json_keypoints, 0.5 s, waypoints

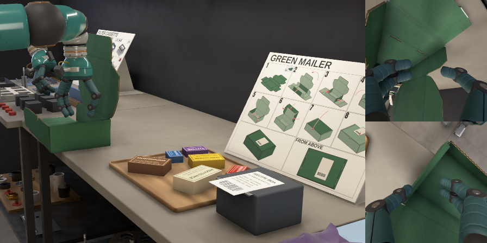R 528 -47 104, 1 -5 -100, -57 82 -5, 51, tips 0 -35 145, 12 33 146, -12 34 146. L 577 264 103, 20 -51 -84, 87 49 -9, 48, tips 0 33 131, 12 -32 131, -12 -32 132. Base. Camera 46 -1297 385, 53 81 -23, 84 -55 1
{"right": {"points": [527.0, -41.1, 223.4, 548.5, -76.4, 105.2, 507.9, -18.0, 101.8], "thumb": [0.0, -34.8, 144.9], "index": [11.5, 33.4, 146.3], "middle": [-11.5, 33.6, 146.4]}, "left": {"points": [552.3, 324.4, 203.7, 606.2, 280.5, 100.2, 547.4, 246.9, 106.1], "thumb": [0.0, 33.5, 131.3], "index": [11.5, -31.7, 131.3], "middle": [-11.5, -31.5, 131.5]}, "base": [0.0, 0.0, 0.000]}

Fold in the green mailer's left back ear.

{"right": {"points": [524.5, -31.5, 227.4, 565.8, -52.2, 108.1, 484.7, -15.9, 106.8], "thumb": [0.0, -43.2, 144.9], "index": [11.5, 41.9, 146.4], "middle": [-11.5, 42.0, 146.4]}, "left": {"points": [586.3, 293.2, 191.6, 640.0, 249.6, 88.3, 583.7, 217.0, 93.3], "thumb": [0.0, 32.5, 129.7], "index": [11.5, -31.5, 130.6], "middle": [-11.5, -30.5, 130.3]}, "base": [0.0, -0.1, 0.000]}
